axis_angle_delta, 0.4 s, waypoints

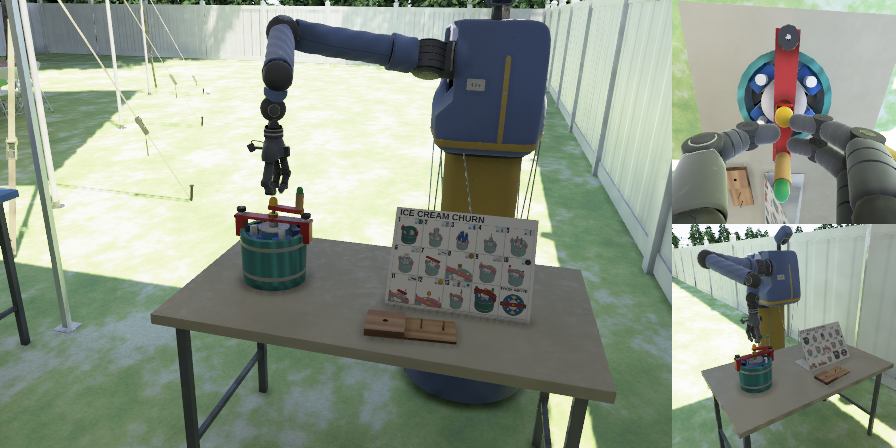R 726 -625 294, 0 0 -100, -100 3 0, 8, tips 0 -16 158, 15 15 160, -15 15 160. Base. Camera 2317 -7 822, -91 -24 -35, -26 97 1

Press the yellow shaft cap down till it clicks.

position: 0.3 -0.6 -1.5; gripper: 0.8; thumb: 0.0 0.0 0.0; index: 0.0 0.0 0.0; middle: 0.0 0.0 0.1
base: 0.0 0.0 0.0
